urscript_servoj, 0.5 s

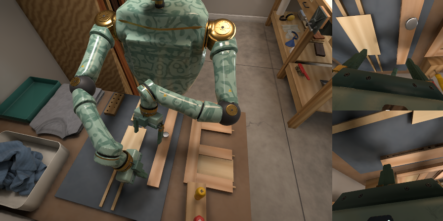R joints 81 5 -83 54 114 -79 -25, 579 40 882, -1 42 -91, -100 -1 1, 0. L joints 73 17 -81 117 91 -126 118, 425 13 923, 36 -4 -93, 29 95 7, 110. Torso joints 317. Base. Camera 742 192 1569, -57 -16 -80, -23 97 -3
servoj([1.4126, 0.0946, -1.4482, 0.9387, 1.9908, -1.3744, -0.4330]) # right
rq_move(255) # right
servoj([1.2665, 0.2988, -1.4081, 2.0360, 1.5912, -2.1922, 2.0540]) # left
rq_move(0) # left
set_torso([0.317])
set_base([0.000, 0.000, 0.0000])

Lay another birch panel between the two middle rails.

servoj([1.4103, 0.0926, -1.4487, 0.9353, 1.9888, -1.3722, -0.4354]) # right
rq_move(254) # right
servoj([1.1877, 0.0035, -1.5955, 1.8465, 1.2560, -2.2487, 2.5086]) # left
set_torso([0.318])
